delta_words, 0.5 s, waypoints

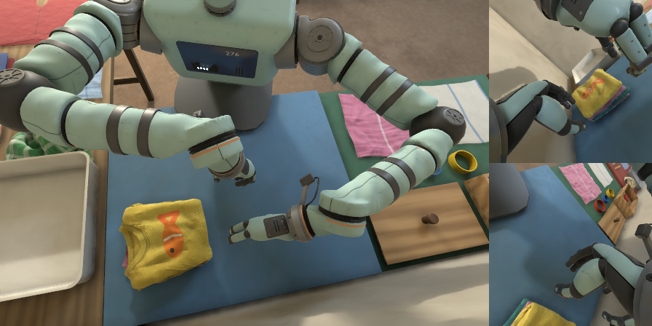R -7 520 177, -37 93 -7, 92 38 12, 36, tips 13 15 104, 18 64 105, 3 64 105. L 30 524 61, -37 93 -7, 90 37 22, 36, tips 13 -15 105, 18 -63 105, 3 -63 105. Base. Camera 681, 5 92 38, 100 -6 0

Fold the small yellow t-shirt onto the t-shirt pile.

R right 5 up 14 away 13 cw 3 tipright 4 open 44t500475499i500526499m500526500 L right 35 up 14 away 18 tipaway 1 ccw 3 tipright 3 open 45t500525499i500477500m500473500 B500500500
